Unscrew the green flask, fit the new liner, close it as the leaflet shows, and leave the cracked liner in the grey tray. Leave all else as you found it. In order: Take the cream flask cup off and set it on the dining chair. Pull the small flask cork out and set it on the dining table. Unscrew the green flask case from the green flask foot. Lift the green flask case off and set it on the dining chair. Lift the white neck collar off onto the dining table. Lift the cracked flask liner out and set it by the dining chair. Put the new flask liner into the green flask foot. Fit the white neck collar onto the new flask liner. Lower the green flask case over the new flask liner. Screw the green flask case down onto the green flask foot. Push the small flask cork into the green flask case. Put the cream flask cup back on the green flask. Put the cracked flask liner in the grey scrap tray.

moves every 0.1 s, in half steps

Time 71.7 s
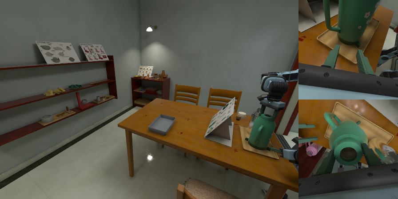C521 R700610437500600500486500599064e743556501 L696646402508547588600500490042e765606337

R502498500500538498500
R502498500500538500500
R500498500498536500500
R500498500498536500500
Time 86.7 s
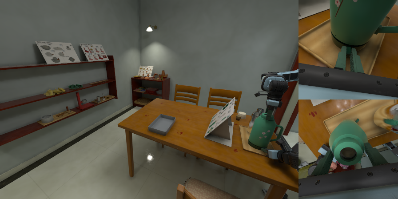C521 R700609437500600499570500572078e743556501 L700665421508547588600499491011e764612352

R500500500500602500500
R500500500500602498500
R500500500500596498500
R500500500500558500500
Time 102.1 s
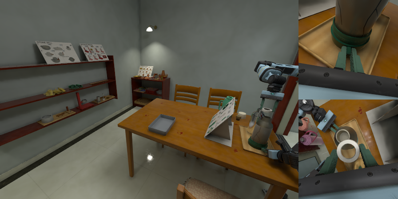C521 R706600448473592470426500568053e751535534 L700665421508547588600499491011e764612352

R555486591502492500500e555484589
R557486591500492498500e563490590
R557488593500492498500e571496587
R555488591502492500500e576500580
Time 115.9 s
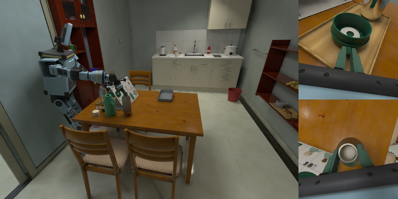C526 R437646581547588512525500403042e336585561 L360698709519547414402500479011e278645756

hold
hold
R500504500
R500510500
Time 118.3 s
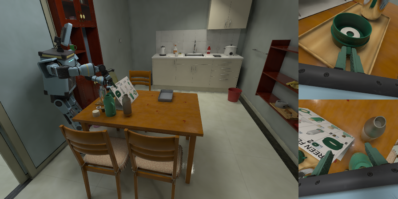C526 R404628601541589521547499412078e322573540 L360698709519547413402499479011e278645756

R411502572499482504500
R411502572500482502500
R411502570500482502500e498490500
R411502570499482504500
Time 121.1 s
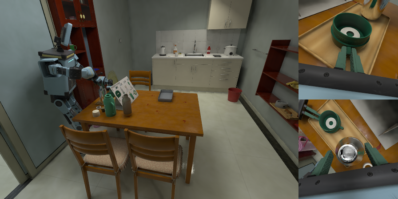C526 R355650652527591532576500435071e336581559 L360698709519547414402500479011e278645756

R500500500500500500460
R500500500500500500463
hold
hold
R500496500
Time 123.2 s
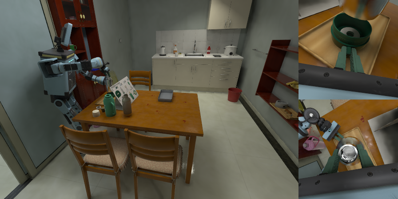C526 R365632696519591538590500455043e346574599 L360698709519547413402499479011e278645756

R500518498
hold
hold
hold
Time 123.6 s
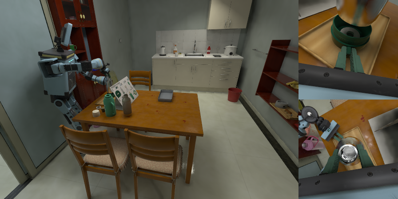C526 R365634696519591538590500456043e346575599 L360698709519547414402500479011e278645756

R498506500
R498514500
R498526500
R498534500e499512504
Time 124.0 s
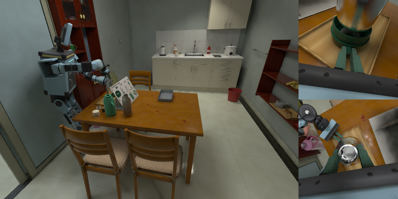C526 R364639696519591538590500456043e346577599 L360698709519547414402499479011e278645756

R498538500e499514504
R500534500e499516504
R500532500
R500522500
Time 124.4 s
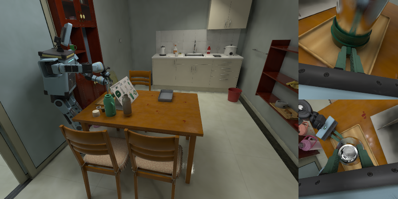C526 R364646696519591538590500456043e346581600 L360698709519547414402499479011e278645756

R500512498
R500508498
hold
hold
R500510500500502500522
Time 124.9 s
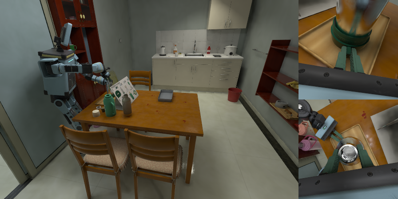C526 R364647696519591538590500456043e345581600 L360698709519547414402499479011e278645756

hold
hold
hold
hold
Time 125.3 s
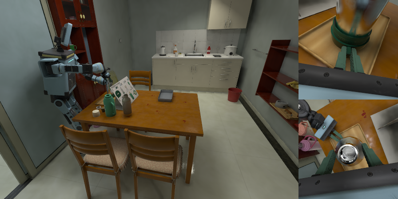C526 R364648696519591538589500455065e345582600 L360698709519547414402500479011e278645756

hold
R499490496500500500513
R494472487
R490458474500498500500
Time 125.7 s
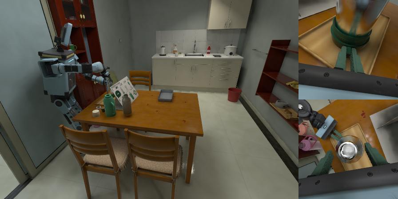C526 R363644694519591538589500455078e346580599 L360698709519547414402499479011e278645756

R485452459
R482470440500496502504
R480510424498492502500
R480540412498490500500e487512419
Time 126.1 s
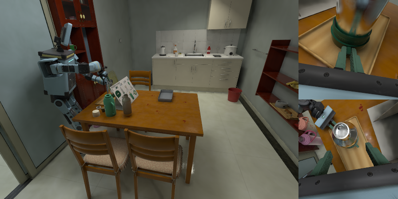C526 R359642680517591538591500459082e344577585 L360698709519547414402499479011e278645756

R481548408498490500500e482514414
R481546410500492502500e476518415
R481548410500492502500e469520416
R481548410498490500500e465518421
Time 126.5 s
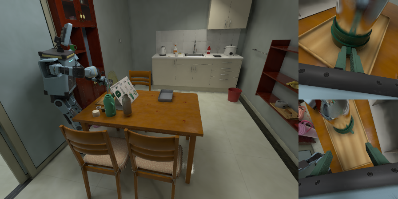C526 R355652660514591539594500465082e339581566 L360698709519547414402499479011e278645756

R481548408498490500500e458516422
R481548410498490502500e456514426
R479550409498490502500e453514429
R481548410498492502500e449512431
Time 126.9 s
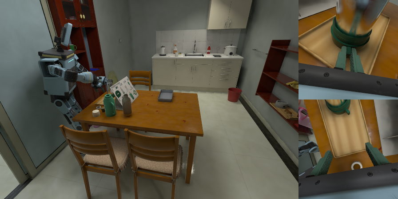C526 R351663639511592538596500473082e329584550 L360698709519547414402499479011e278645756

R481546408500492502500e444510434
R483546410500490500500e445506440
R481550408498490500500e444506446
R482550416498492500500e448506457
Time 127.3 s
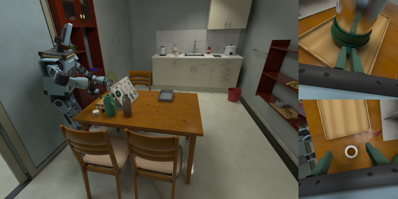C526 R346673619508592539598500480082e317586536 L360698709519547414402500479011e278645756

R484552424498492500500
R490556450498494502500
R498558488
R501544508500498500500
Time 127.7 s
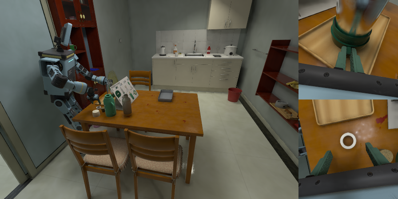C526 R345685612506592538599500483082e313589533 L360698709519547414402499479011e278645756

R501520508
hold
hold
hold
R501514504
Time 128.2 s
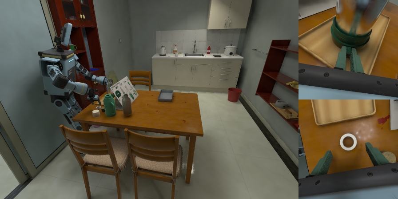C526 R345686612506592538599500484082e314591534 L360698709518547414402499479011e278645756

R502528511
R503542517
R503548519e526526529
R503544517e522522526
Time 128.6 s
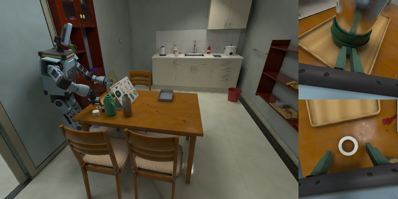C526 R345695615506592538599500484082e318595539 L360698709518547413402499479011e278645756

R504534515
R502522511
R499516506
hold
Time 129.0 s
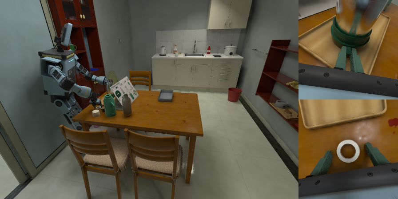C526 R346701618506592538599500484082e320599543 L360698709518547413402499479011e278645756

hold
R500500500500500500460
R500500500500500500460
R500500500500500500460
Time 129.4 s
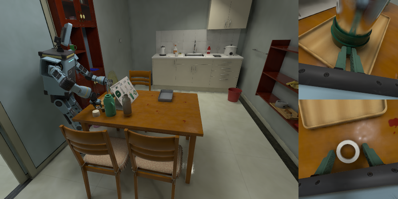C526 R346701618506592538599500484060e320599543 L360698709518547413402499479011e278645756

R500500500500500500470
hold
hold
R500496500
R500480500
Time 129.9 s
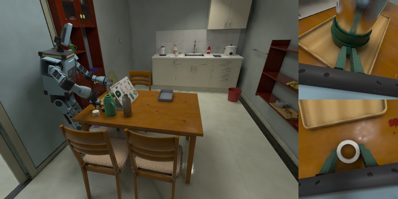C526 R346701618506592538599500484053e320599543 L360698709518547414402499479011e278645756

R499458504
R505438521500504500500
R511428544500506500500e513474506
R514428563500508500500e527478523
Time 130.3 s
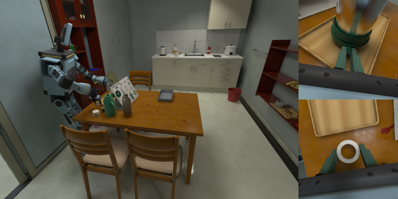C526 R347688622507592538598500481053e321594541 L360698709519547414402500479011e278645756

R516430574500508500500e535482532
R516434576500508502500e538484539
R516434576500510500500e539484545
R518432576500510500500
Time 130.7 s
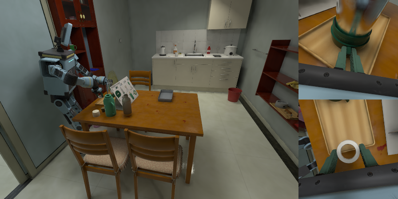C526 R351673639510592538597500474053e329590550 L360698709518547414402500479011e278645756

R516432576500508500500
R516432576500508500500
R515434578502510500500
R515432578502510500500e534470564
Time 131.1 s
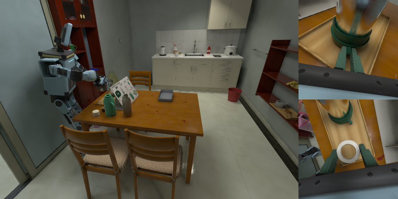C526 R354658656512592537595500467053e337586562 L360698709519547414402499479011e278645756

R517432578500510500500e531464568
R518432576500508500500e527466569
R518432576500508500500
R516434574500510500500
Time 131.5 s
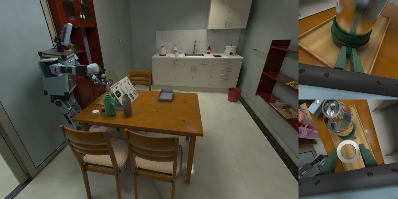C526 R358643673515592536592500461053e343578577 L360698709519547414402499479011e278645756

R516434576500510498500
R513448567500508498500
R511468555500506500500
R507500530
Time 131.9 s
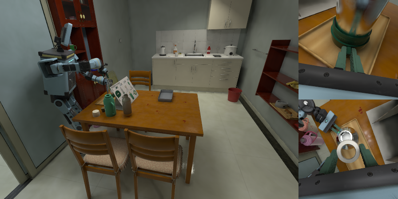C526 R361632688517592534589500455053e345573592 L360698709519547414402499479011e278645756

R503520509
R502520498
hold
R500500500
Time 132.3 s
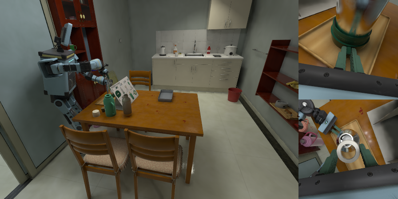C526 R361635689518592535589500455053e345575593 L360698709519547414402499479011e278645756

hold
R500500502
R503504509
R507508517
R510512528
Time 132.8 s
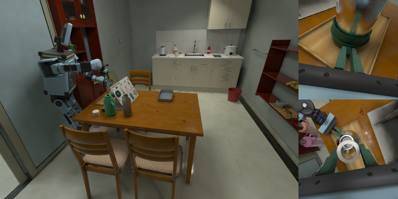C526 R362636691517592535589500455053e346576595 L360698709519547414402499479011e278645756

R511516532
R507520521
R503524507
R500524500
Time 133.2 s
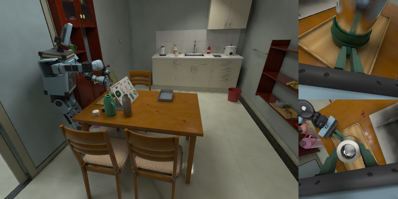C526 R364640695518592534589500455053e346579600 L360698709519547414402499479011e278645756

R500524500e500506502
R500518500
R500510500500502500500
R500508500
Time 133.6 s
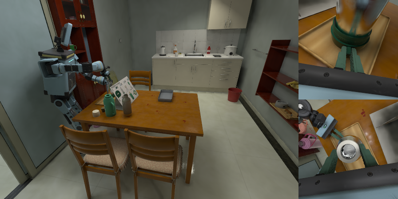C526 R364643695518592535589500454053e346579600 L360698709519547414402499479011e278645756

hold
hold
R500508500500500502521
hold
hold
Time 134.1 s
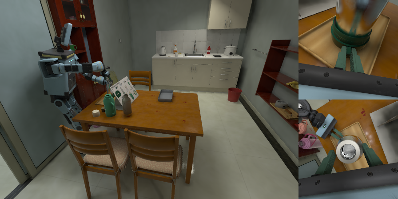C526 R364645695517592534589500454073e346580601 L360698709519547414402499479011e278645756

R500498500
R497486495500500498508
R494468487
R491442480500500500500
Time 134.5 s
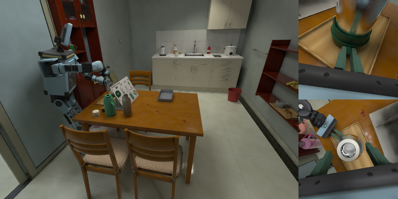C526 R363641694518592535589499454082e346578599 L360698709519547414402499479011e278645756

R488418476498500502500
R497422457495500503508
R512456427491498505500
R524486405489498506500
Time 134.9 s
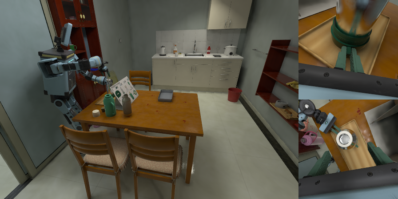C526 R363627684517594531589499455090e345570590 L360698709519547414402499479011e278645756

R528498393491500507500e487490423
R528500391491500507500
R528500391489500504500
R528502391489500504500
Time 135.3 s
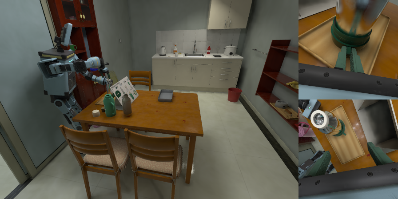C526 R369626660513596524589500455090e341569572 L360698709519547414402499479011e278645756

R531502390489500506500
R531502390489500506500
R529502389489500504500e469496442
R528502391489500504500e470494448
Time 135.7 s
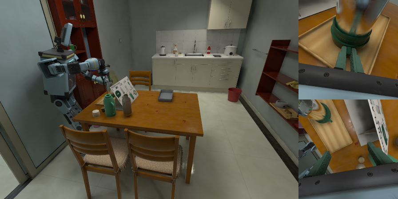C526 R376627635509598517589500455090e335570558 L360698709518547414402499479011e278645756

R530500392489502504500
R529502389489502506500
R531500390489500506500
R528500391489500504500
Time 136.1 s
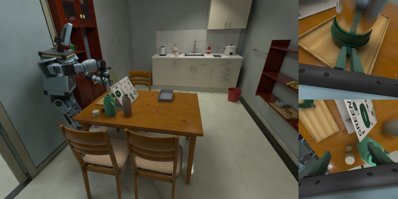C526 R382627611505599509589500454090e328570548 L360698709519547414402500479011e278645756

R529502389489500504500
R528504393489500504500e481498479
R527510401491500505500e486498486
R521524424493500503500
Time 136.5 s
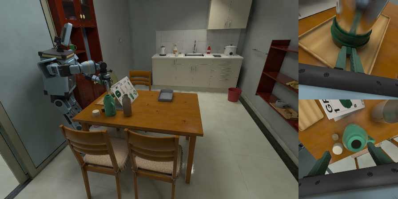C526 R389628588501600502589500455090e324570543 L360698709518547414402500479011e278645756

R511548459496500501500
R504548487
R502522498
R500504500
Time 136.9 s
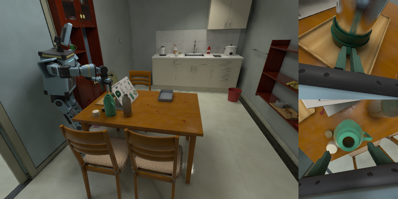C526 R390636582500600500589500455090e324573543 L360698709518547414402499479011e278645756

hold
hold
R502514500
R504530503
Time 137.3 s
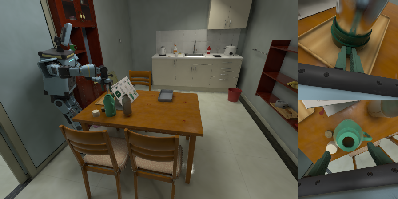C526 R390637582501600500589500455090e324574543 L360698709519547414402500479011e278645756

R504546503498500502500
R502552502
R502548502
R502536500
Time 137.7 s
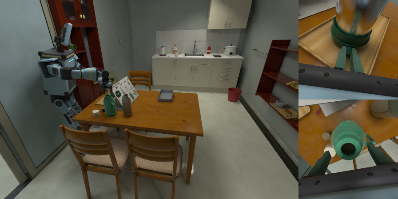C526 R391647583500600499589500455090e325578544 L360698709519547414402499479011e278645756

R500526500
R500516500
hold
hold
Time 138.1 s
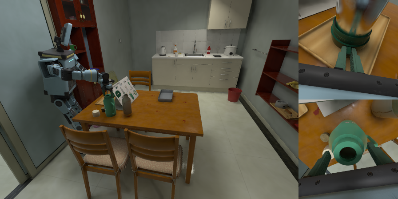C526 R391651583500600499589500455090e326579545 L360698709519547414402499479011e278645756

R500500500500500500460
R500500500500500500460
R500500500500500500462
hold
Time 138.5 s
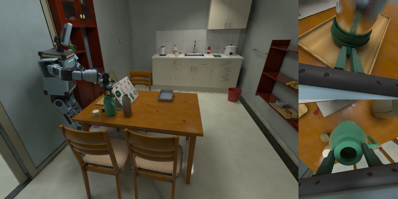C526 R391651583500600499589500455064e326579545 L360698709519547414402499479011e278645756

R500496500
R500476500
R500450502
R500420502502494500500
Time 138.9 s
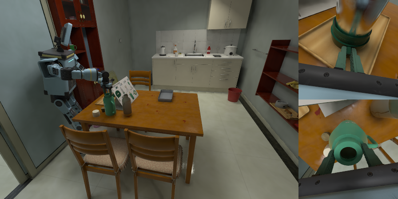C526 R391646583500600499589500455064e325578544 L360698709518547413402499479011e278645756

R500398500500488500500e493458495
R500390500500484500500e494454497
R498390500500482500500e498456502
R498392500500480500500
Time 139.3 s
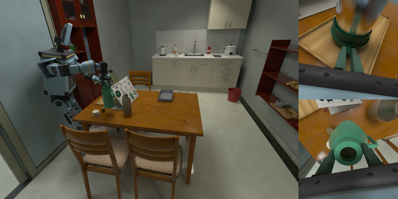C526 R391623583499600500594501465064e324568544 L360698709518547414402499479011e278645756

R500388500500480498500
R500392500500482500500
R500390502500482500500
R499398506500480500500
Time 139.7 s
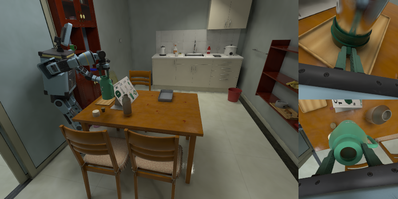C526 R391599583499600500598501479064e325560546 L360698709519547414402499479011e278645756

R498404512498480500500
R493420527498482500500e507454530
R488438547500482498500e502452527
R485458564500482498500e507464530
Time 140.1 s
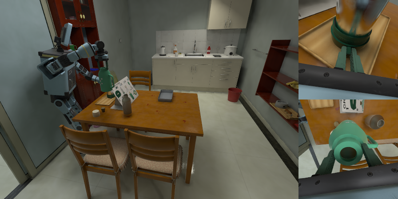C526 R389581589500600500600500494064e326550552 L360698709518547414402499479011e278645756

R483472580500480500500e509470534
R479488592500480500500e510468538
R475496603500482500500e513474543
R474500605500482500500e517484545
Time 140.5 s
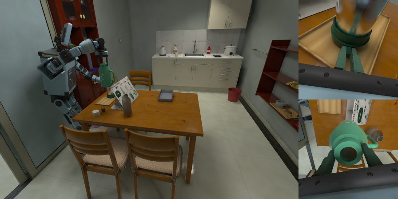C526 R384577609500600499600500508064e328544561 L360698709518547414402500479011e278645756

R474502607500480500500e522490552
R474500605500480500500e521488558
R474500607500482500500e520488564
R476500608500482500500e519492568
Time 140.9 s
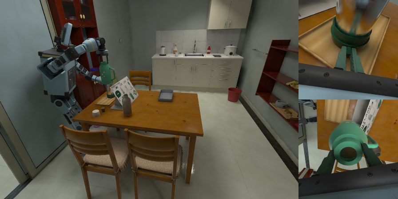C526 R379578632500600499597500523064e333541573 L360698709519547414402499479011e278645756

R474500605500482500500e516492572
R474500605502480500500e512490575
R474498605502480500500
R474500605500482500500
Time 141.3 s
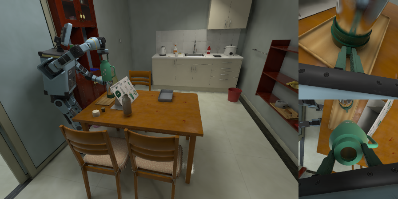C526 R373578656500600500593500537064e336540591 L360698709519547414402499479011e278645756

R474502605500482500500
R474502607500480498500
R476500606500480498500
R477502602500482500500
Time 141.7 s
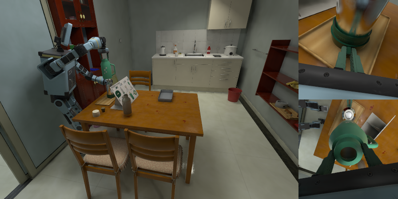C526 R368578680500600499586500550064e336540612 L360698709519547414402499479011e278645756

R476508595500484500500
R483526564500488498500
R493546531
R501564508502498500500
